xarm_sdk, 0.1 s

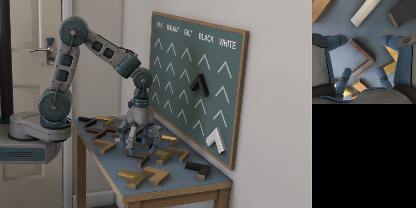R 486 -101 48, -1 1 -100, 91 -41 -1, 99, tips 0 -59 157, 59 0 157, 0 59 158, -59 0 157. Base. Camera 406 -1628 641, 9 96 -27, 100 -7 5
arm.set_servo_cartesian([485.8, -100.5, 48.3, -179.4, -0.1, 65.9])
arm.set_gripper_position(527)
arm.move_thumb(0.0, -59.0, 157.3)
arm.move_index(58.6, 0.0, 157.0)
arm.move_middle(0.0, 59.4, 157.6)
arm.move_ring(-58.6, 0.0, 157.0)
base.move(0.0, 0.0, 0.0)

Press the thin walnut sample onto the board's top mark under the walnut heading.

arm.set_servo_cartesian([485.4, -101.5, 41.2, -179.4, -0.1, 65.9])
arm.move_thumb(0.0, -59.3, 157.3)
arm.move_index(58.1, 0.0, 157.1)
arm.move_middle(0.0, 59.1, 157.6)
arm.move_ring(-58.1, 0.0, 157.1)
base.move(0.1, 0.0, 0.0)
